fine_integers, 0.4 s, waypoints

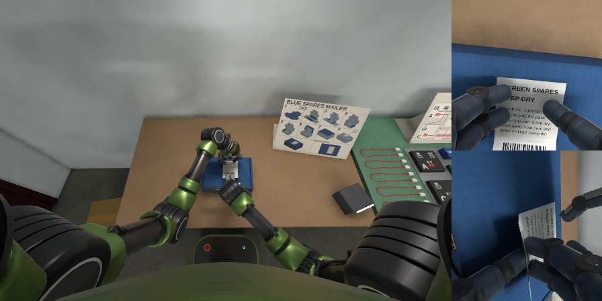R 431 -20 928, 79 -1 -61, 61 -1 79, 0, tips 0 -6 144, 12 5 147, -12 6 145. L 517 -21 942, 3 0 -100, -1 -100 0, 28, tips 0 23 146, 12 -22 146, -12 -22 146. Base. Head 0 60. Camera 100 0 1771, 50 0 -87, 0 -100 0
43053,-2041,92833,16829,16687,8165,0,0,-630,14431,1151,491,14660,-1152,561,14544,51707,-2053,94232,31409,-146,537,2832,0,2330,14559,1152,-2217,14636,-1152,-2206,14637,0,0,0,-15,10488

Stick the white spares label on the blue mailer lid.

42997,-2043,92855,16819,16687,8165,0,0,570,13931,1151,-1009,13860,-1151,-740,13844,51589,-2063,91526,31402,-271,549,2916,0,2364,14568,1152,-2215,14637,-1151,-2238,14646,31,4,1,-21,10487
